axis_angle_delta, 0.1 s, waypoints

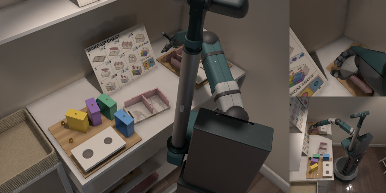R 663 473 906, -7 56 -82, 98 -12 -17, 22, tips 15 29 124, 21 65 126, 4 65 125. Base. Camera -699 62 1980, 64 25 -73, 37 -93 0

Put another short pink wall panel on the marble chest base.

position: 8.8 -10.0 -1.9; rotation: -0.34 0.30 -0.89 9.5; thumb: 0.0 0.0 0.0; index: 0.0 0.0 -0.1; middle: 0.0 0.0 0.0
base: 0.0 0.0 0.0
